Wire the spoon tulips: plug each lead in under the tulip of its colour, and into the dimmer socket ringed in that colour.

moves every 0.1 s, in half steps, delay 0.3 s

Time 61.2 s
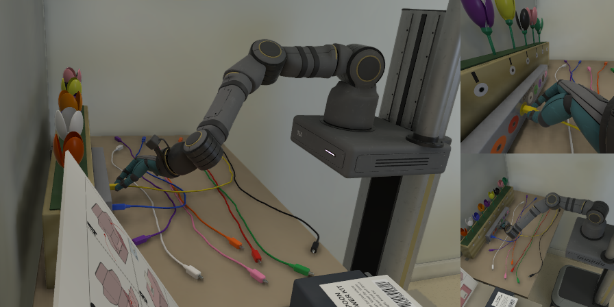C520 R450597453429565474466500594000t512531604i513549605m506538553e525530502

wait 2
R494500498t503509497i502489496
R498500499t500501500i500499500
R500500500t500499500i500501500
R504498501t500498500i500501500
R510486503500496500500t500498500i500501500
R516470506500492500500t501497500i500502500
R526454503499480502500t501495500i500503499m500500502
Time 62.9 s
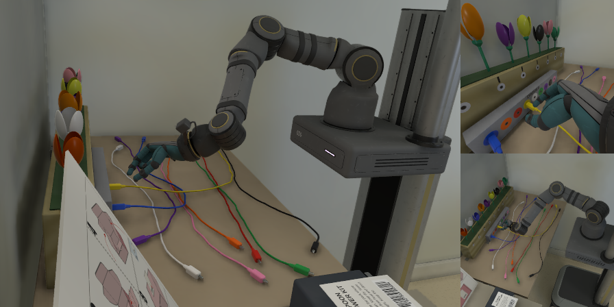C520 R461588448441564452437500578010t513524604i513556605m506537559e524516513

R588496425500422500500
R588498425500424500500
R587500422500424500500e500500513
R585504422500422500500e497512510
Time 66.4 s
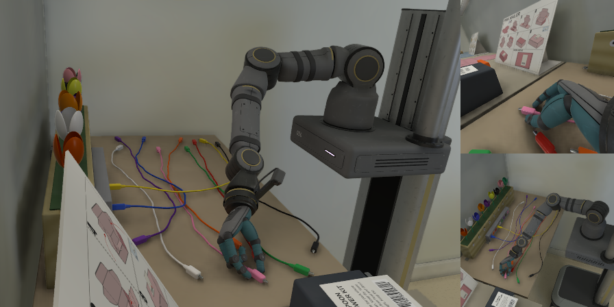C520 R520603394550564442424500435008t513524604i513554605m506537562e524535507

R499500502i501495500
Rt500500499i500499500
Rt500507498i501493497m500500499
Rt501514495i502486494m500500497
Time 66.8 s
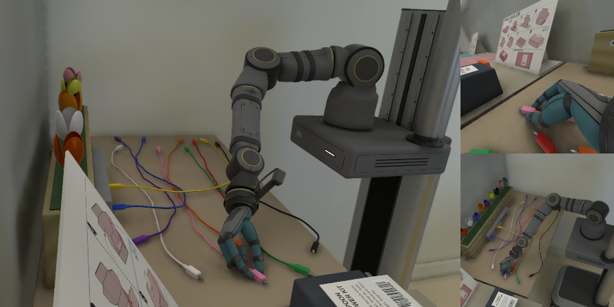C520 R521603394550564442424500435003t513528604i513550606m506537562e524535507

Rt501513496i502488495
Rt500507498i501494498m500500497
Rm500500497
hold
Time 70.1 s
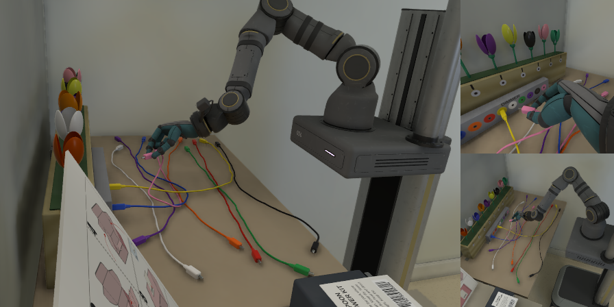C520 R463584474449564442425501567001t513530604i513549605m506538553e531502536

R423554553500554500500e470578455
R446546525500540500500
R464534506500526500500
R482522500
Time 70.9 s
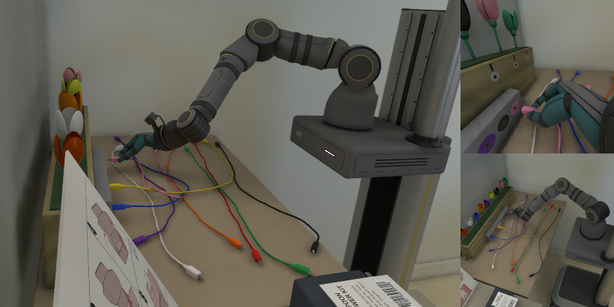C520 R441597493428564474467501594001t513530604i514549605m506538553e524519529

hold
R500500500500502500500t500508498i501491497
R497498497502506501500t500509497
R494498495500510503500i502490496
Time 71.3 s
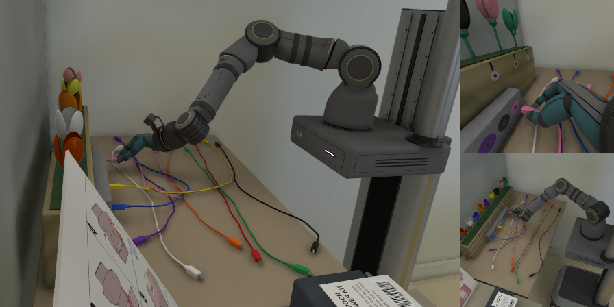C520 R441597493428564474467501594002t514530604i513549605m506538553e524520528

R489498491
R486498491499506502500t501510497
R485500493
R487500494
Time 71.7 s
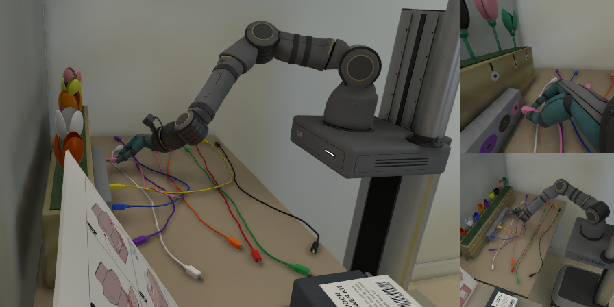C520 R441597493427564477470500595001t514530604i513549605m506538553e523521527

R490500497
hold
Rt501512496i502488496
R496500499t502514495i502485495
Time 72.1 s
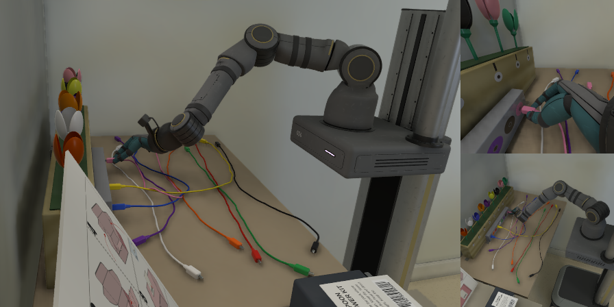C520 R439597491426563478472500596001t513530604i514549605m506538553e523522525

Rt502517493i502483493
Rt503519492i503481491
Rt503521491i504478490
R494500498t503520492i504480491
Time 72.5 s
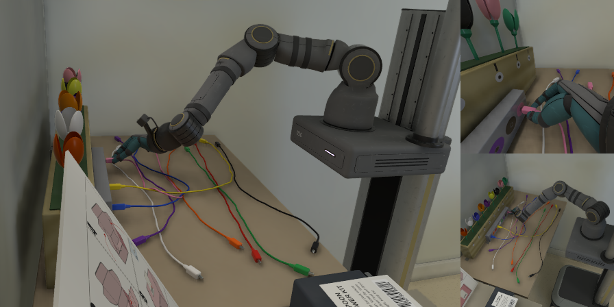C520 R438597491426563478472500596001t513530604i513549605m506538553e523523524

R491500495t503519492
R489500494t503518493i503481492
R488502493
R488502493t503517493i503482492
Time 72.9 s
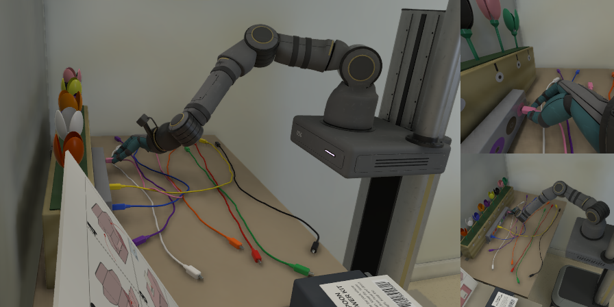C520 R438597491426563478472500596000t513531604i514549605m506538553e523523524

R488502493
R488500493
hold
hold
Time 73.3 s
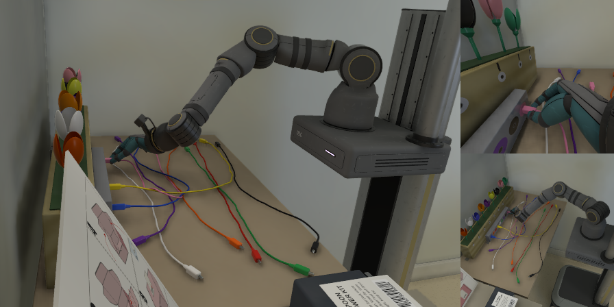C520 R437597491426564478472501596000t513531604i517549605m506538553e523523523

Rt507518493i495484493
hold
Rt509518493
Rt510518493i501484493
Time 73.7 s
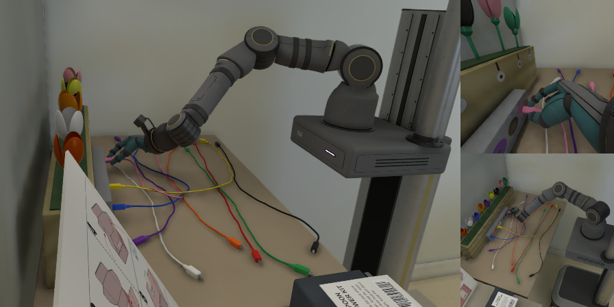C520 R437597491426564479473501596000t510531604i522546604m506538553e523524523

hold
R489504494
R487504494t502516493
hold
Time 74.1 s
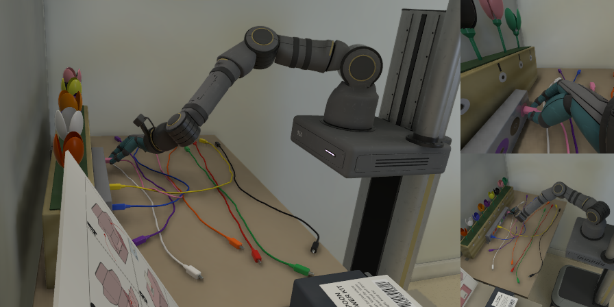C520 R437597491426564478472500596000t512531604i517549605m506538553e523524523

hold
hold
hold
R495502493t503510497i495490496
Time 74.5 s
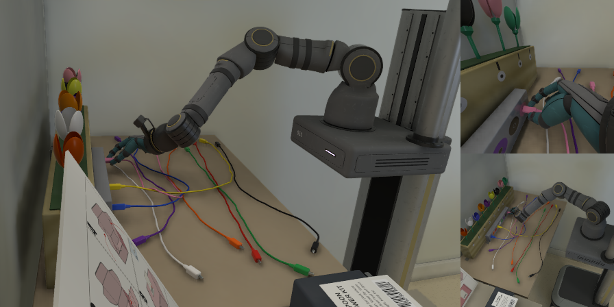C520 R437598491426563478472501596000t510530603i521545604m506538553e523524523

R498502496t500501500i499499500
R501502496t500499500i501501500
R504502498t500499500i503501500
R510488500t500498500i502501500
R517470501500494500500t500498500i501502500
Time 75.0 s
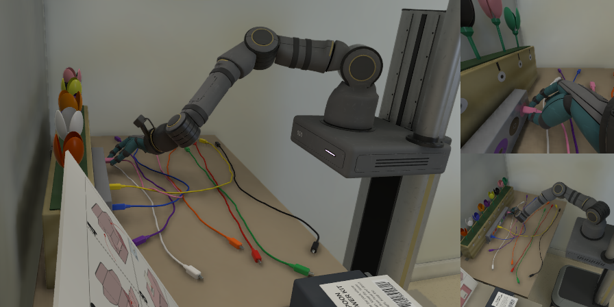C520 R437597491426563478472500596001t509529604i519546604m506538553e523524523

R531452497500480500500t502496500i497505500m500499504
R546444488500464500500
R568454465500448500500i495504501m500500505e523426557
R585468440500436500500t502499501i496503501m499500505e525434552
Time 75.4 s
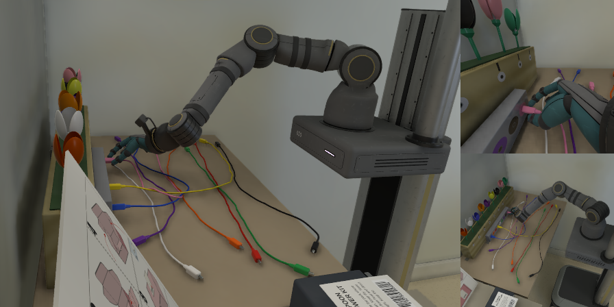C520 R438597491426563478471501596004t509527604i522548605m506538553e523522524

R599484421501430498500i495502501m499500505e523448542
R603490409501426498500e520458532
R606494403501424498500t501500500
R607496401500424500500i498500500m500500501
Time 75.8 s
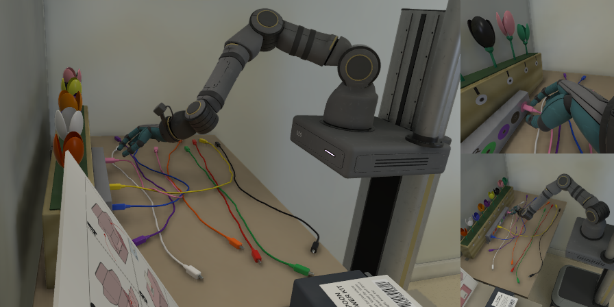C520 R446589486432563462452500588009t511524604i517554605m506537558e526512531

R607496399500424500500
R607496399500424500500
R605496397500422500500
R604496399500422500500e504502511
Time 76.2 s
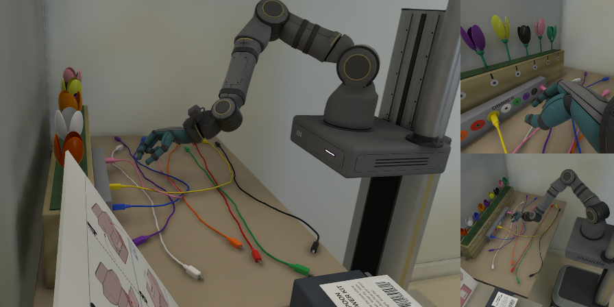C520 R462588472451564440422500563010t513524605i514555606m505537562e529506536

R604496399500424500500e500508510
R603496396500424500500
R603498396500424500500
R602502395501422498500
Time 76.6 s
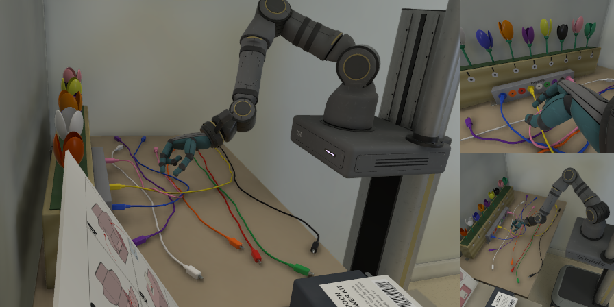C520 R479588456478564426404499528010t513524604i513555606m505537562e530504537

R602510395501422498500
R601518396501424498500
R601526396498424499500
R599532395498424499500
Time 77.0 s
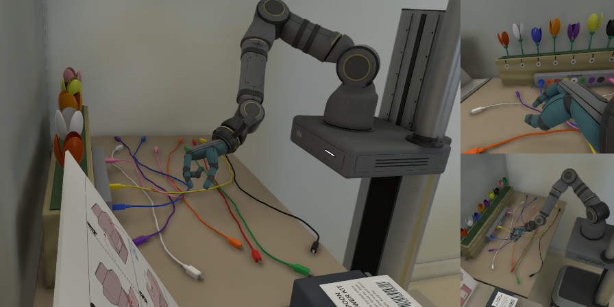C520 R495587440508564424401500490010t513524604i513555606m505537562e529506536

R599534395500424500500
R599534395500426500500
R590532406500432500500
R579528420500442500500
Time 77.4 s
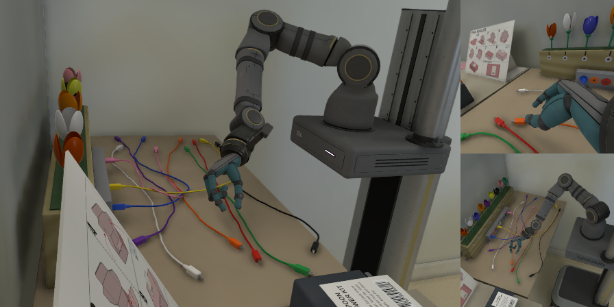C520 R512591424537564433412500452010t513524604i513555606m505537562e525515532

R558522442500456500500
R541514459500470500500
R523508478
hold
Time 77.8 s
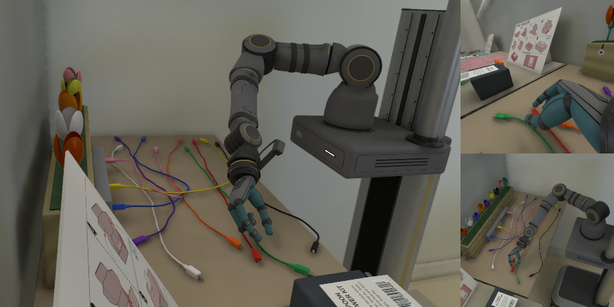C520 R526596410559564451435500424010t513524604i513555606m505537562e523530523

hold
hold
hold
R512502492500498500500
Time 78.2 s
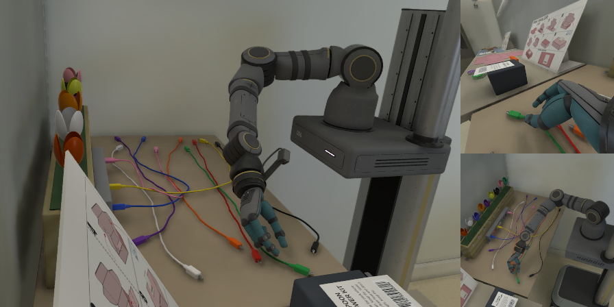C520 R532598405564565459446500416010t513524604i513555606m505537562e523535518

R527506483
R543518476498496499500
R547528474
R538530479
R523526488
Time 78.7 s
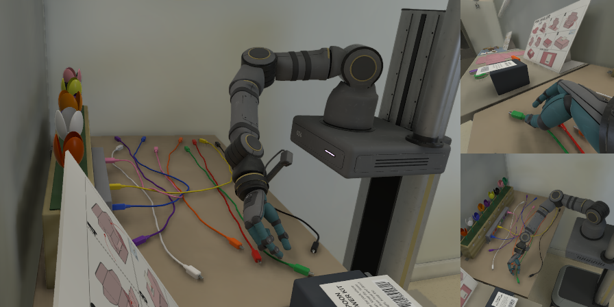C520 R534598403565564459447500415010t513524604i513555606m505537562e523536516

R512518495
hold
hold
hold
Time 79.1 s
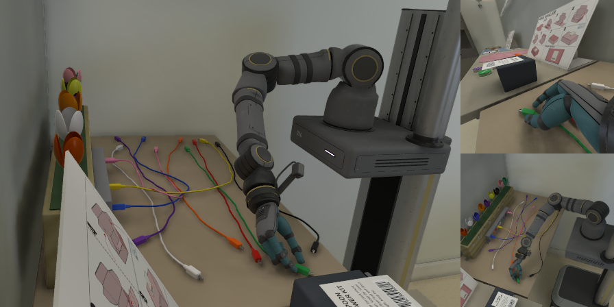C520 R539602400566564460448500415010t513524604i513555606m505537562e524539512

hold
Rt500502500i500496500
Rt500505500i501494500
Ri501493500
Rt500504500i501493500
Rt499504500i500493500
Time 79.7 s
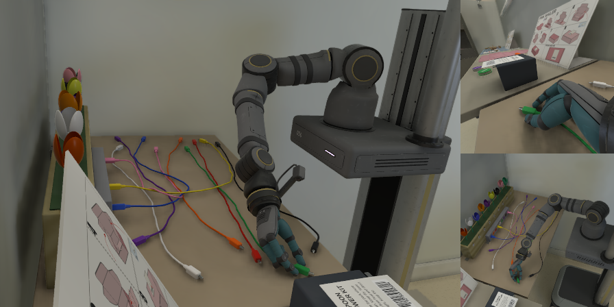C520 R540603400566564460448500415008t513525604i513554606m505537562e524539512

Rt500504499i501494498
Rt501511496i502488495m500500498
Rt501517493i503484492m500500497
R499496502t500511496i501490496
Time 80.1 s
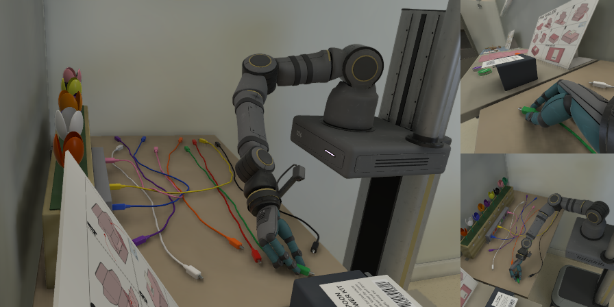C520 R540603400566564460448500415003t513528605i513549607m505537562e524539512

R495482506500502500500t500508497i500493497m500500497
R490464510500508500500i501492497
R479442519500520500500t501508498m500500497
R469426531500536500500
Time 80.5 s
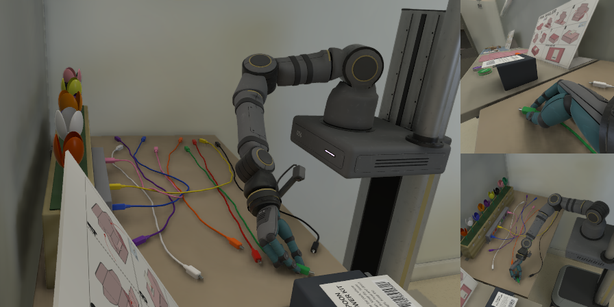C520 R540603400566564460448500415001t513529604i514548605m505537559e524539512

R449420549500552500500
R431424568500564500500m500500498
R413432584500570500500
R404440592500574500500t501509497i501491497m500500498
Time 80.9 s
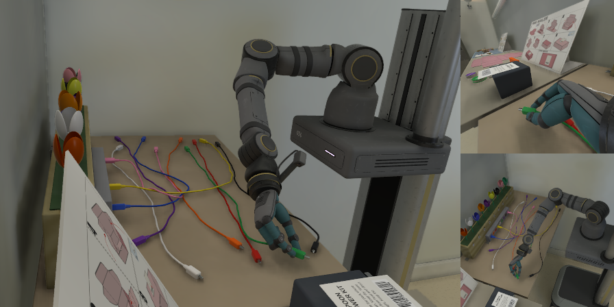C520 R536595403561564453439500421002t513528604i514548605m505537556e523531514

R400446597500574500500t502511496i502489496m500500498
R397452597500576500500t502513495i502488495
R397460597500576500500t502514495i502485494m500501498
R396468596502576501500t502516494i502484493
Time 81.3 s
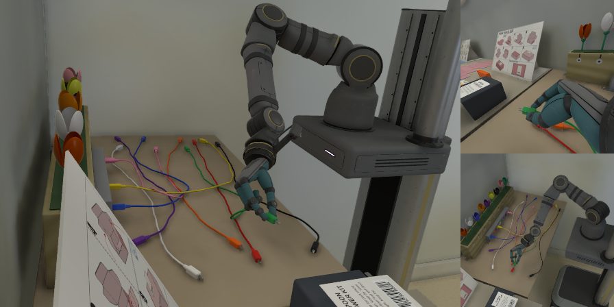C520 R524585414541564435415500447002t513528604i513548605m505537555e525510520

R396480596502576501500t502518493i503482492
R394492594503576500500
R393506596501576498500
R393516593500576500500t503517494e497506495
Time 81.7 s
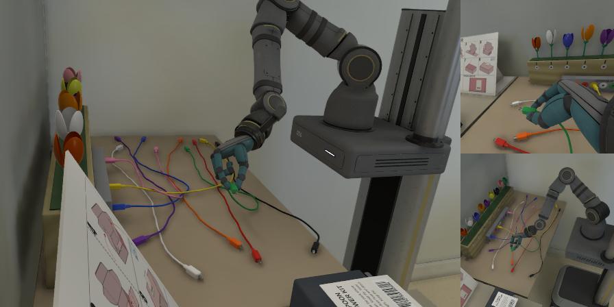C520 R507579427513564424401500484001t513529604i513548605m505538553e531496524

R393526593500576500500e487520494
R393530593500576500500t507516494i498482491e480532489
R394534591501576498500e479536485
R392534590500576500500e476542483
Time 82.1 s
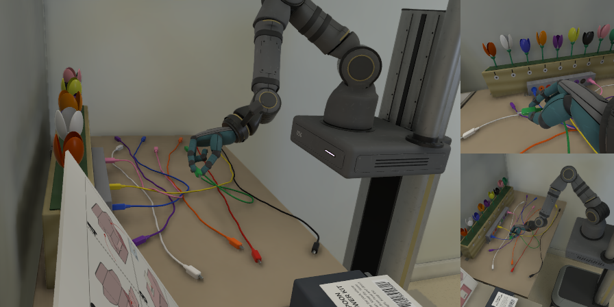C520 R491579442483564425403500522000t510531603i519547606m505538552e534492523

R394534589500576500500e474548478
R393536586502576501500t507517494i501482492e472558474
R395542574503576500500
R398548561501574498500
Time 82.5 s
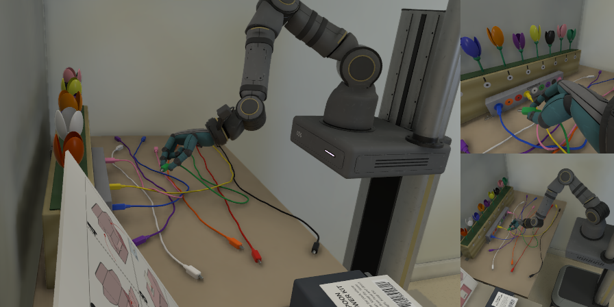C520 R474584456456564437419501558001t512530604i516548605m505538552e531497522

R413552540501564498500
R431550521500554500500t499517493i503483493
R454542506500538500500
R470532499500526500500
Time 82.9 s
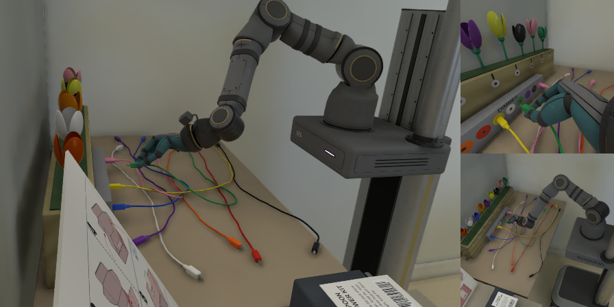C520 R457590468435564459447500585001t518530604i513547605m505538552e527506518

Rt497514494
Rt499508497i498487494
Rt501505498i497490496
Rt503506498
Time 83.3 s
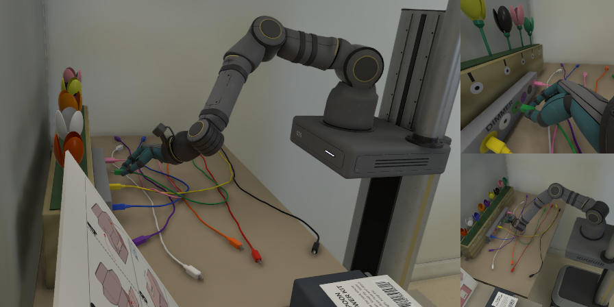C520 R449596470428565473465500594000t516530604i518548606m505538552e524517510

Rt503508498i500493498
Rt501509498
hold
R499500502t500509497i501491496
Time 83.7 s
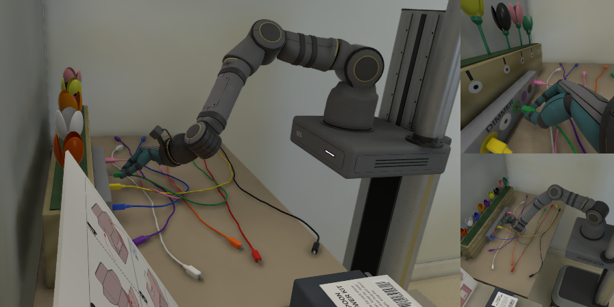C520 R449597470428565474467500594002t515528604i514547605m505538552e524519509

R496500502503496497500t499510497i501489496
R493498505502490494500
R492498504502486491500
R492496504502486491500
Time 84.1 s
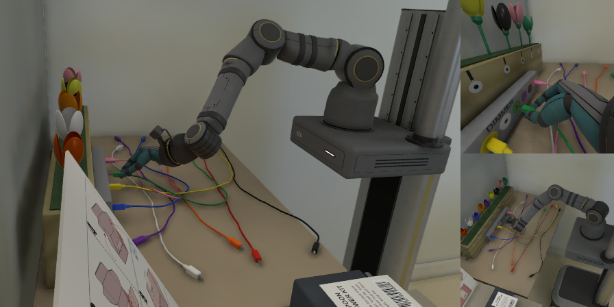C520 R449597470428565474467500594002t516529604i514548605m505538552e524519509

R490498502
R487498500501494496500
R487500497
R485500496
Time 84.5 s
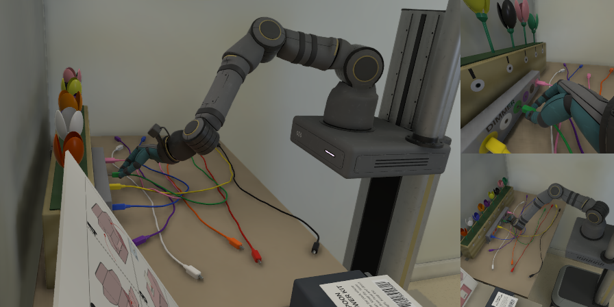C520 R448597470432568471461501592002t515529604i513548606m505538552e524518511

hold
R493498496t500511496i502488495
Rt501513495i503486494
Rt501516494i503483493
